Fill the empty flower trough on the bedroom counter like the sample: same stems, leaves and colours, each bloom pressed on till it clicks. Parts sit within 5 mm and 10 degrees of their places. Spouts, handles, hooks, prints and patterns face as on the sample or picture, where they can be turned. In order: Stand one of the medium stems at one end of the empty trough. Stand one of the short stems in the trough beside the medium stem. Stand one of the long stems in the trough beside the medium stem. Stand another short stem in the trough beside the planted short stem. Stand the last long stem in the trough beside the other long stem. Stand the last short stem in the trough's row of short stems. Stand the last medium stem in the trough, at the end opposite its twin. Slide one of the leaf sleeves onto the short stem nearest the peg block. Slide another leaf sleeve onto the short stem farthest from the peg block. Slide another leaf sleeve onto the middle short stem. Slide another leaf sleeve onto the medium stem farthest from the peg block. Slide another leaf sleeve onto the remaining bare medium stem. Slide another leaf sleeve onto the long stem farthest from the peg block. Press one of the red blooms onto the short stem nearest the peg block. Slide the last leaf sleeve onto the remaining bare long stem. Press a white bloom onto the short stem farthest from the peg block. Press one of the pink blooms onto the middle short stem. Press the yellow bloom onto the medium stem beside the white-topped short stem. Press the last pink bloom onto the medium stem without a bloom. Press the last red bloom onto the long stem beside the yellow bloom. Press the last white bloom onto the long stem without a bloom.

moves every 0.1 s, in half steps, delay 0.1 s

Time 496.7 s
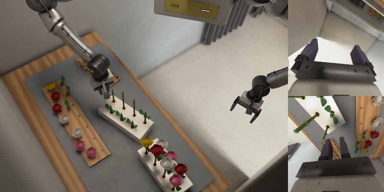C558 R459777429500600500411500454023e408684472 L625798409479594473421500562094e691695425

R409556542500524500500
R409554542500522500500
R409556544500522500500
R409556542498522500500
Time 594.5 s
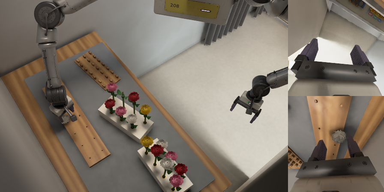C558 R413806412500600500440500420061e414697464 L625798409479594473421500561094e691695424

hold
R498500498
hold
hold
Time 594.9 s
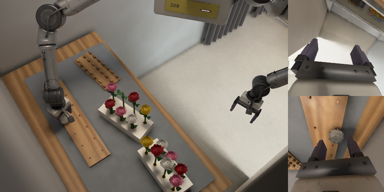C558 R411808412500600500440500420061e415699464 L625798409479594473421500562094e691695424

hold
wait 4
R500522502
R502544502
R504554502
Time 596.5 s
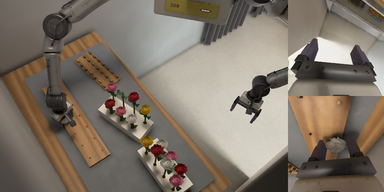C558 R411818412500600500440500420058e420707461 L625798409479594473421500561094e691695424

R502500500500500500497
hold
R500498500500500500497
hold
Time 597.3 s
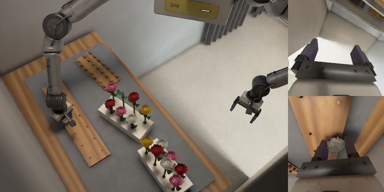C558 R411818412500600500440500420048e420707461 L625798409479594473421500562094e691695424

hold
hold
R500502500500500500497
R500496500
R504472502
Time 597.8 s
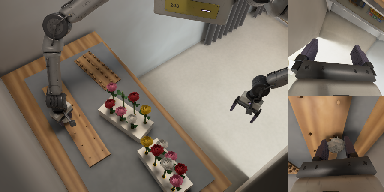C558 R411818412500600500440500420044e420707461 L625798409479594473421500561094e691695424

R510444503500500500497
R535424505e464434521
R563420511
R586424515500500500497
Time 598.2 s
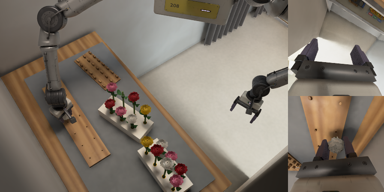C558 R414808412500600500440500420041e415699464 L625798409479594473421500562094e691696424

R590428518
R592430516
R592428514502500498500
R592430516502500498497
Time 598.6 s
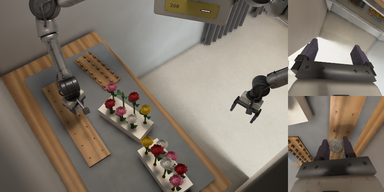C558 R431793415499600499440499420039e410689469 L625798409479594473421500561094e691696425

R592430518502500498496e494476503
R592430516500500500508
R592430514
R592434516500500500508
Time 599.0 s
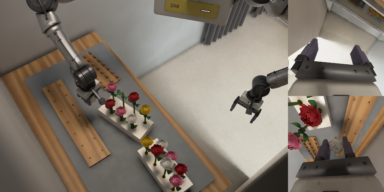C558 R450778419500600500440500420037e409684471 L625798409479594473421500561094e691696425

R594436518
R598444518
R600452517502500498508e519502446
R584466515e522506448
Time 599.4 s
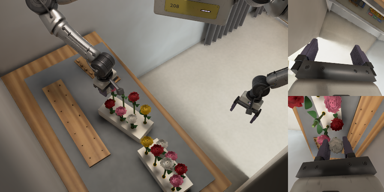C558 R469765422499600500439499420037e410684466 L625798409479594473421500561094e691696425

R561478511e518506458
R535490507e512506475
R518496504500500500500
R506498501
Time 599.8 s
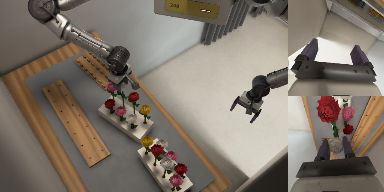C558 R483760424500600500439500420038e414685457 L625798409479594473421500562094e691695424

R502500502500500500508
R500500500500500500508
R500500500500500500508
R500500500500500500508
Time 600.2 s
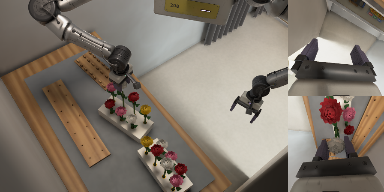C558 R484760425500600500439500420045e414685456 L625798409479594473421500562094e691696424

R500500500500500500508
R500500500500500500508
R500500500500500500508
R500500500500500500508
R500500500500500500508
hold
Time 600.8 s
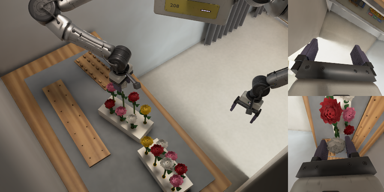C558 R484760425500600500439500420049e414685456 L625798409479594473421500561094e691695424

R500500500500500500508
R500504500500500500505
R500520498
R502536498
R502536500
R502526500
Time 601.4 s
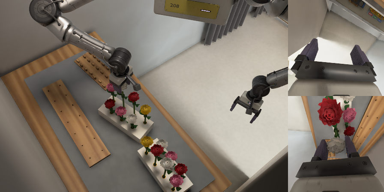C558 R484764424500600500439500420049e415687456 L625798409479594473421500561094e691695424

R498518500
R498516500
R500518502
R500520504
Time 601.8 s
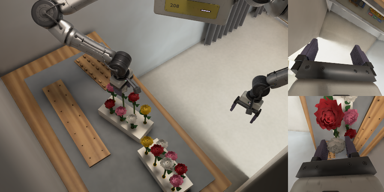C558 R484768424500600500439500420049e415689456 L625798409479594473421500561094e691695424

R500520504
R498520504
R500522504
hold
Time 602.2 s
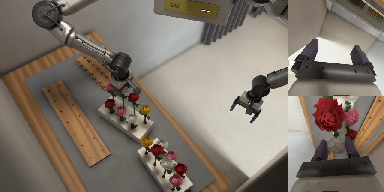C558 R484770425500600500440500420049e416690456 L625798409479594473421500562094e691695424

hold
hold
R498510504
R498502502502500500510
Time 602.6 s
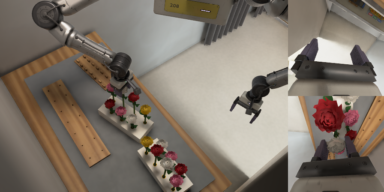C558 R484770424500600499440500420049e416691455 L625798409479594473421500562094e691696424

R498500500502500500506
hold
hold
hold
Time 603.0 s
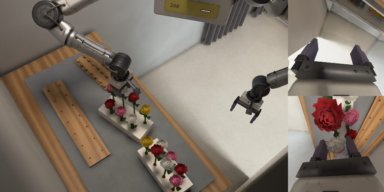C558 R483770424500600500440500420057e416690456 L625798409479594473421500561094e691696424

hold
hold
hold
hold
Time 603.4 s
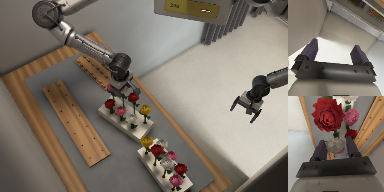C558 R483770425500600500439500420055e416690456 L625798409479594473421500561094e691695424

hold
hold
R500476500
R498450498e490472505
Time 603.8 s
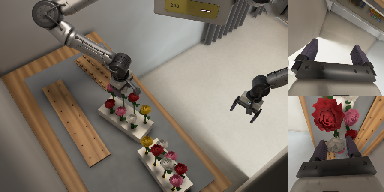C558 R483770425500600500439500420055e416690456 L625798409479594473421500561094e691695424

R479432490e481452516
R458436482
R433458472
R417484465
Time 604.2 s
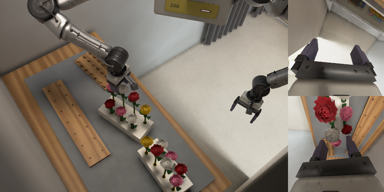C558 R480758423500600500439500420055e412682459 L625798409479594473421500562094e691695425

R406498460
R404500458
R404500456
R406500458
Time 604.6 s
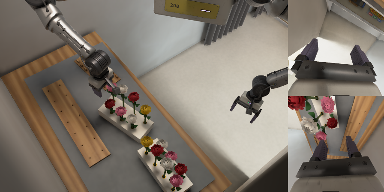C558 R461756415500600501440501420055e409678468 L625798409479594473421500562094e691695425

R406500458
R410500462e497488508
R423498467
R442498475
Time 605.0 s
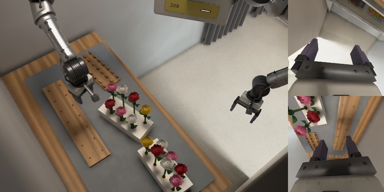C558 R442756407501600501440501420055e407676472 L625798409479594473421500562094e691695424

R469500487
hold
hold
hold
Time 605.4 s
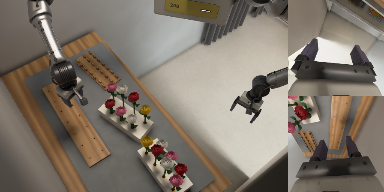C558 R434756403500600500440501420055e407675472 L625798409479594473421500561094e691695424

hold
hold
hold
hold
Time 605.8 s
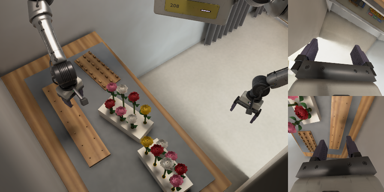C558 R434756403500600500440500420055e407675472 L625798409479594473421500561094e691695424

hold
hold
hold
hold
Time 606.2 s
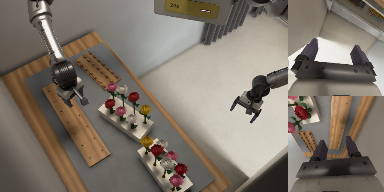C558 R434756403500600500440500420055e407675472 L625798409479594473421500562094e691696424

done
